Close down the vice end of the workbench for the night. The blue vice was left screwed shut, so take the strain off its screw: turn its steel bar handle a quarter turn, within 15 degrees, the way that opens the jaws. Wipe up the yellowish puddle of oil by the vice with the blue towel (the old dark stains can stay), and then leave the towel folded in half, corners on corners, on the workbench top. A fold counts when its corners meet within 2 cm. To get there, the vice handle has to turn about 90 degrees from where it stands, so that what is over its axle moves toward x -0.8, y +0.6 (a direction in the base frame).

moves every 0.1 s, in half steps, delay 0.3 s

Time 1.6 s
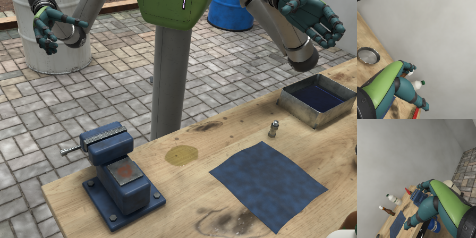C538 R437589451589510455455502411096t515488623i521606624m504606625r487607622l472604602e409643558 L575557413472502404406480527096t515512623i521394624m504394625r487393622l472396602e613614492

hold
Lm500502500
Li498500500m500519499r500511501l500502501
Li496500500m500544485r500542494l502524507
Li495500500m502555462r502564467l506554496
Lm502542456r503552448l507561468
Li498500500m502518468r502524456l504538454
Ll502512463
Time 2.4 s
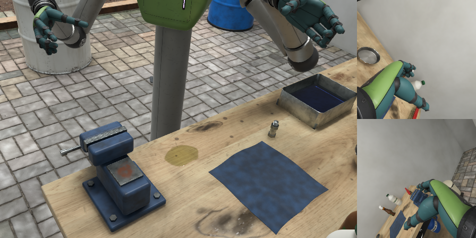C538 R437589451589510455455502411096t515488623i521606624m504606625r487607622l472604602e409643558 L575557413472502404406480527086t515512623i518395624m504427618r487422620l473410608e613614492

Lm500501494r500500495l500500483
Li500501500m500500496r500499495l501500494
R499504496498500504500t500506501i500494501m500494500r500494500l500496502 L500506500503502498500t500494501i500506501
R502510489494498509500t500511501i500489501m500488500r500488500l500491504 L501516502506504495500t500489501i500511501
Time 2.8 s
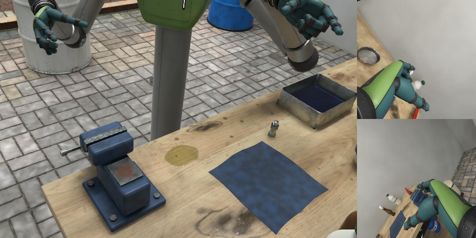C538 R437589451589510455455502411096t515488623i521606624m504606625r487607622l472604602e409643558 L575557413472502404406480527072t515512623i516395624m506456578r490460571l478461563e613614492

R502518479489496516500t500511501i500488501m500488500r500488500 L504530502510508490500t500488501i499515501r500500499
R502526469485494524500t500512500i500488500m500488500r500488500 L507544502515514484500t500487500i500514500
R502530463482494529500t500512500i500489500m500488500r500488500l501495503 L507554502520516480500t500487500i500513500e539498548
R503532460480494533500t500512500i500489500m500488500r500488500l501491503 L505558504520516480500t500487500i500512500e536494548
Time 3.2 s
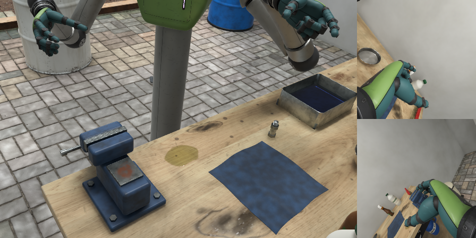C538 R437591450589513456456497410086t515496624i521597626m504598625r488598622l472598605e409643558 L575559413470506405406481528059t515504624i516404625m506456575r490460566l479461559e614614493

R503534460480494533500t500505500i500498500m500499500r500494500l501490503 L505558504521516482500t500487500i500512500
R503534460480494530500t501519498i500491499m500496499r500495500l500490501 L505556504523516480500t500489500i500505500
R504534462480494530500t500503500i500496500m500496500l500495500 L506556501522516479500t500502500
R504534462480494533500t500509500i500494500m500495500l500497500 L506558501520518480500t501492499i501511498m500500498r500500499l500500499e524490535
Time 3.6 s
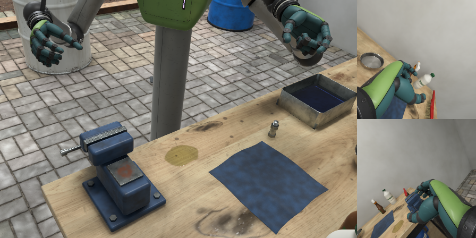C538 R438598441586527457463476410058t515510624i521583626m504583625r488583622l473589609e407641555 L576572414461524411408490537035t515489624i515421625m506456575r490460566l479461559e621614503

R506532461480494533500t499495500i500501500 L506558501520518480500t499500500i500502500m500500499r500500499l500499500
R506534461481494532500t500496500m500499500 L505556504520516480500t500496500r501500500
R503534460478494531500 L504558502521516482500t500488498i500510498m500500499r500500499l500500499
R502534463478494531500 L504556502521516482500t502475494i503524493m500500497r500500497l500500497
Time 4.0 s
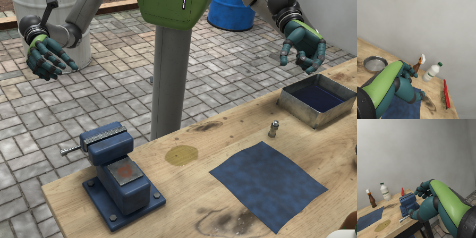C538 R439605433580540456476455414045t515519624i521578625m504580625r488580622l473582609e407640550 L577585415456544422412496548024t516481624i516429625m506456574r490460566l479461559e626613511

R504534462480494533500 L504558502522516479500t500501500i500497500m500500501r499500500l500500501e518476514
R504534462481494532500 L504558502522516479500r500500501e518472511
R504534462481494532500 L504558499521516482500t499515503m500500502r500500502l500500502e515476506
R506534461480494533500 L503558500521516482500m500500501e512476503
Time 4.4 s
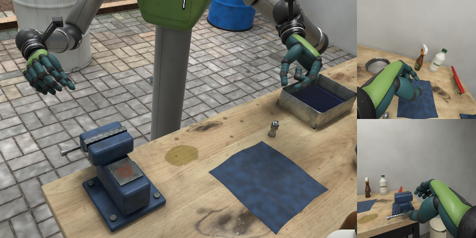C538 R439613424572551453492438422050t515514624i521579625m504580625r488580622l473582609e408638544 L578598416454562436419500558000t516465621i517444621m506456572r490460564l478461557e629611516

R506534461480494533500 L503558500520516480500i499499501e514472499
R504536462480494533500 L504558502522518479500
R504536462480494533500 L504558502522518479500
R505534464478492531500 L503558500520516480500
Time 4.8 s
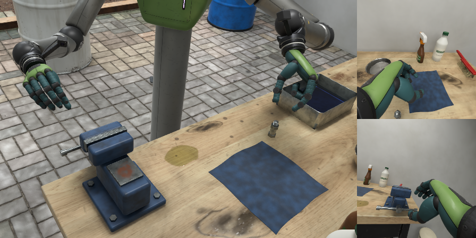C538 R440621415561559447512428432050t515514624i521579625m504580625r488580622l473582609e411636537 L578611417458577452427502568023t515479624i516427625m506456574r490460566l478461560e633606518

R504530469482494526500 L503548500518512484500
R502520479489496518500 L503534500512510489500
R502512489494498512500 L500518500507506492500
R501504494 L500508500
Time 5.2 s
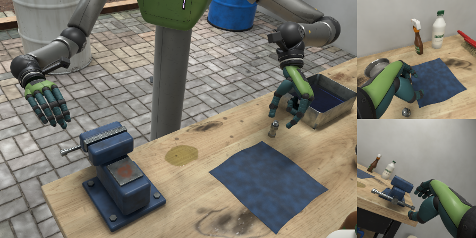C538 R441629407550563441532423445050t515514624i521579625m504580625r488580622l473582609e416634530 L579624418465589470436501577023t515480624i515426626m506456574r490460566l478461560e635600516

hold
hold
R500500500t500501500
R504508492t500505500i500495500m500495500r500495500l500496500
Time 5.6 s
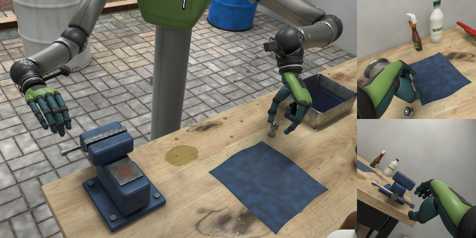C538 R441631405546564439539423448050t515514624i521579625m504580625r488580622l473582609e417633527 L580628418468592475439500579023t515480624i515426626m506456574r490460566l478461560e636597514

R511516482
R520526467500502500500t500505500i500495500m500495500r500495500l500496500
R529536458t500504500i500495500m500495500r500495500l500496500
R527536460498502501500t500504500i500496500m500495500r500495500l500496500
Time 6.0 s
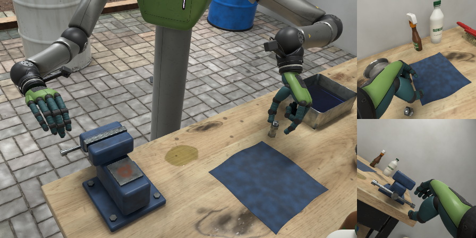C538 R441632403546564439538424448046t515516624i521577625m504577625r488578622l473580609e418633526 L580628418468591475439500579023t515480624i515426626m506456574r490460566l478461560e636597514

R520530470i500496500m500495500r500495500l500496500
R514520479t500504500i500496500m500495500r500495500l500496500
R510514487t500504500i500496500m500495500r500495500l500496500
R504506492i500496500m500495500r500495500l500496500
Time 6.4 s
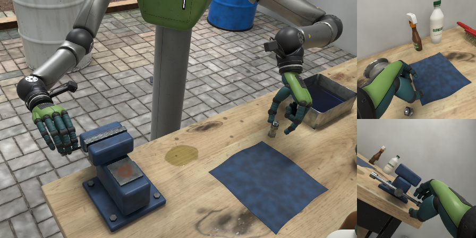C538 R447639395545564438538423448035t515521624i521571625m504571625r488571622l473575609e425630519 L580628418468591475439500579023t515480624i515426626m506456574r490460566l478461560e636597514

Rt500504500i500496500m500495500r500495500l500495500
Rt499504500i500496500m500495500r500495500l500495500
Rt499504500i500496500m500495500r500495500l500495500
Rt500504500i500496500m500495500r500495500l500495500
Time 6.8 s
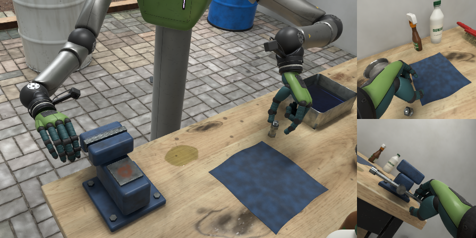C538 R449642393545564438538423448025t516525624i521567625m504565625r488565622l473570609e428628516 L580628418468591475439500579023t515480624i515426626m506456574r490460566l478461560e636597514

Rt500504500i500496500m500495500r500495500l500495500
Rt500504500i500495500m500495500r500494500l500494500
Rt500504500i500495500m500495500r500494500l500494500
Rt500505500i500495500m500495500r500494500l500494500
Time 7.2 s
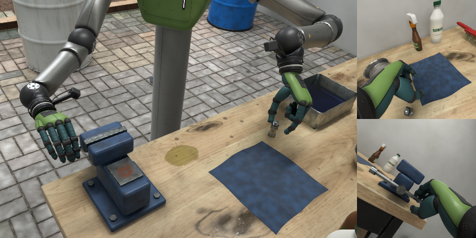C538 R449642393545564438538423448015t515530624i521562625m504559625r488559622l472563609e428628516 L580628418468591475439500579023t515480624i515426626m506456574r490460566l478461560e636597514

Rt500505500i500495500m500496500l500494500
Rt500505500i500495500m500497500
Rt500505500i500495500r500499499
Rt500505500
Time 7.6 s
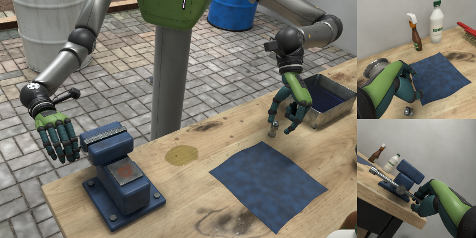C538 R449642393545564438538423448004t515535624i521556625m504553625r487552622l472556610e428628516 L580628418468591475439500579023t515480624i515426626m506456574r490460566l478461560e636597514

R501498502496500505500t500503499i500497499m500499499r500498499l500498500
R500494503493500510500t502515494i499490496m500495498l500496500
R500490503486500518500t504528485i498482491m501492495r501496498
R502484503482500526500t506537477i498477488m501489494r501494497
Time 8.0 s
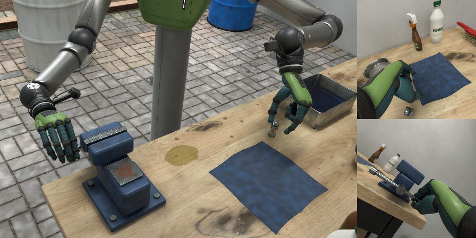C538 R449641392545564438538423448000t515541625i521554626m504550625r487551622l472553609e428628516 L580628418468591475439500579023t515480624i515426626m506456574r490460566l478461560e636597514

R504480505479500528500
R505478506477498530500r501495498
R506480505477498530500t506533479
R508480507477500530500i498477488
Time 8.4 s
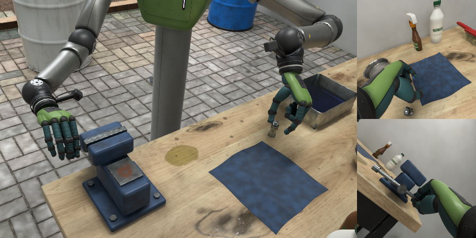C538 R449639393534564431550425456000t515546622i522551625m505547624r487551621l472549610e427630517 L580628418468591475439500579023t515480624i515426626m506456574r490460566l478461560e636597514

R509482508477500530500
R512482509479500528500
R512484509479500528500
R513486510477498530500
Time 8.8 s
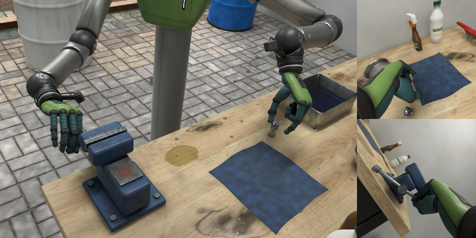C538 R449636393521557421566432468000t515546622i521552625m505547624r488550621l472549609e427632520 L580628418468591475439500579023t515480624i515426626m506456574r490460566l478461560e636597514

R513488510478498531500e485506516
R516488511478500531500e475504516
R517490512479500528500e482506516
R518492514479498528500e485506516
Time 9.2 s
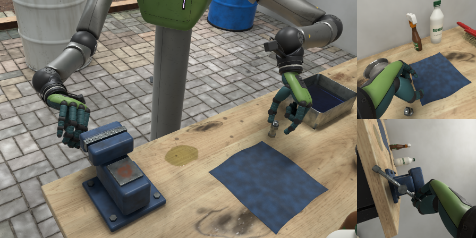C538 R450632394510547412580444479000t515546622i521552625m505547624r488550621l472549609e427634522 L580628418468591475439500579023t515480624i515426626m506456574r490460566l478461560e636597514

R518494514477498530500e482504516
R517494512477500530500e486506515
R518496514477500530500
R518498514478498531500
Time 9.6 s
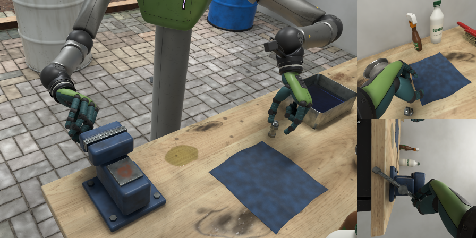C538 R452629395501534406590460486000t515546622i521552625m505547624r488550621l472549609e423634525 L580628418468591475439500579023t515480624i515426626m506456574r490460566l478461560e636597514

R520498517480498530500e491506514
R516500515480500527500e482502513
R514502512484498522500e487502510
R510504510488498514500e496504508
